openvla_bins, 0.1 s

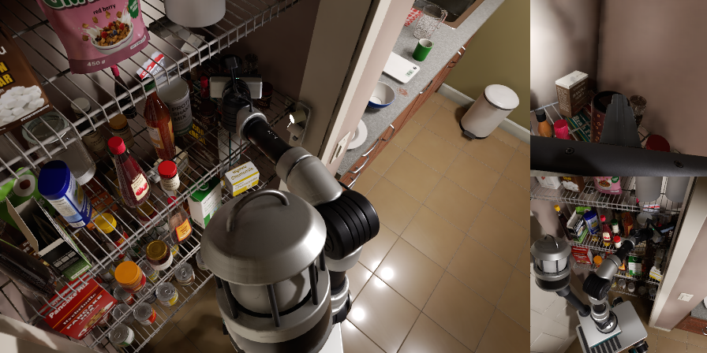R -85 -323 998, -8 -66 75, 99 0 10, 0. Camera 1248, 8 -54 -84

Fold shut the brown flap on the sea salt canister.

128 128 128 128 128 128 0
